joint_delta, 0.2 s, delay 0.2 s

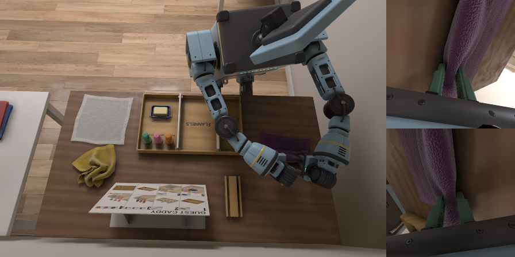R joints 106 -5 -75 40 100 -109 -29, 513 26 27, -57 12 -81, 80 -16 -58, 23. L joints 117 10 -104 45 112 -111 -67, 548 163 26, -58 12 -81, -79 17 59, 22. Torso joints 371. Base. Camera 764 -419 1157, -38 8 -92, 18 98 1

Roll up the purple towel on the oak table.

R498510480525520515513490 L508510475525523517507491 B500500500
